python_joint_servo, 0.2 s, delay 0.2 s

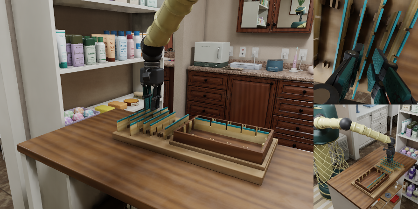R joints 107 25 41 69 -57 -60 53, 927 -248 116, 0 0 -100, 41 91 0, 19. Torso joints 741. Base. Camera -4 -404 396, 95 14 -28, 15 -99 1
arm.servo_j([1.870, 0.442, 0.722, 1.213, -0.993, -1.043, 0.917])
arm.gripper.move(0.019)
torso.move(0.741)
base.move(0.000, 0.000, 0.000)

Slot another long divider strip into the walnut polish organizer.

arm.servo_j([1.809, 0.425, 0.723, 1.180, -1.008, -1.003, 0.918])
